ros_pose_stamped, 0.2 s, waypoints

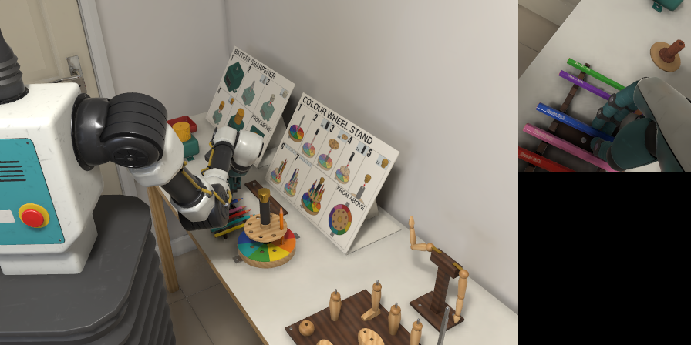R 501 -252 827, -30 9 -95, 85 48 -22, 7, tips 15 35 124, 24 58 125, 7 57 125, -10 41 64, -21 40 57. Base. Camera -733 -423 1746, 83 5 -55, 2 -100 -5
pose: {position: {x: 0.5010, y: -0.2523, z: 0.8275}, orientation: {x: -0.509, y: -0.846, z: 0.040, w: 0.151}}
gripper: {position: 0.0072}
thumb: {thumb_x: 0.0149, thumb_y: 0.0354, thumb_z: 0.1240}
index: {index_x: 0.0235, index_y: 0.0579, index_z: 0.1252}
middle: {middle_x: 0.0065, middle_y: 0.0574, middle_z: 0.1251}
ring: {ring_x: -0.0096, ring_y: 0.0408, ring_z: 0.0641}
little: {little_x: -0.0208, little_y: 0.0399, little_z: 0.0574}
base: {forward: 0.0000, left: 0.0000, turn_left: 0.000}

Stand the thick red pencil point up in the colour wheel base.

pose: {position: {x: 0.5039, y: -0.2497, z: 0.8314}, orientation: {x: -0.504, y: -0.856, z: -0.034, w: 0.112}}
gripper: {position: 0.0044}
thumb: {thumb_x: 0.0150, thumb_y: 0.0372, thumb_z: 0.1235}
index: {index_x: 0.0240, index_y: 0.0568, index_z: 0.1246}
middle: {middle_x: 0.0064, middle_y: 0.0564, middle_z: 0.1244}
ring: {ring_x: -0.0097, ring_y: 0.0409, ring_z: 0.0640}
little: {little_x: -0.0205, little_y: 0.0399, little_z: 0.0572}
base: {forward: -0.0001, left: -0.0001, turn_left: 0.000}
